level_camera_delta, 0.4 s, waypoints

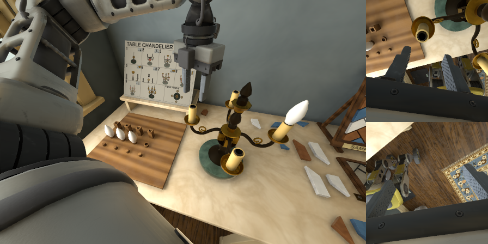R 439 69 -145, 0 100 0, 80 0 -60, 110. L 32 178 309, 0 100 1, 69 0 -72, 51. Base. Head 36 44. Camera 510, 0 69 72, 100 0 0

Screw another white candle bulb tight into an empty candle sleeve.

R500500500500500500500 L421558516499449501500
